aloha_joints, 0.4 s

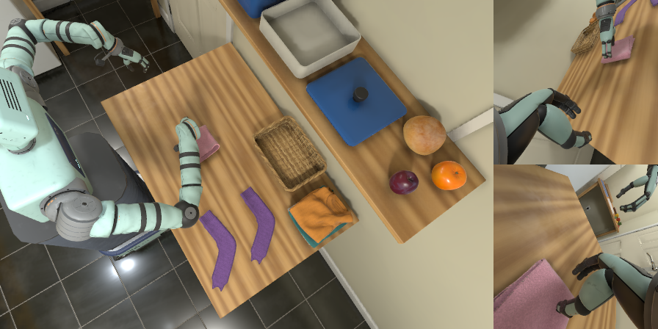R joints 56 35 -54 98 80 -72 -10, 492 -27 63, 28 -11 -95, 4 99 -10, 51, tips 13 8 104, 18 71 105, 3 71 105. L joints 20 72 -11 128 90 -78 39, 424 276 161, 0 0 -100, -86 51 0, 34, tips 12 -16 104, 18 -63 105, 3 -63 105. Torso joints 256. Base. Camera 327 -541 1221, 23 22 -95, 84 -54 8
[0.354, 1.260, -0.197, 2.230, 1.564, -1.367, 0.682, 0.42, 0.012, -0.016, 0.104, 0.018, -0.063, 0.105, 0.003, -0.063, 0.105, 0.981, 0.615, -0.947, 1.703, 1.405, -1.263, -0.178, 0.63, 0.013, 0.008, 0.104, 0.018, 0.071, 0.105, 0.003, 0.071, 0.105, 0.256, 0.000, 0.000, 0.000]

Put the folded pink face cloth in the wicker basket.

[0.354, 1.259, -0.197, 2.230, 1.564, -1.366, 0.682, 0.43, 0.012, -0.016, 0.104, 0.018, -0.062, 0.105, 0.003, -0.063, 0.105, 0.964, 0.569, -0.971, 1.699, 1.289, -1.241, -0.136, 0.68, 0.013, 0.005, 0.104, 0.018, 0.072, 0.105, 0.003, 0.072, 0.105, 0.256, 0.000, 0.000, 0.000]
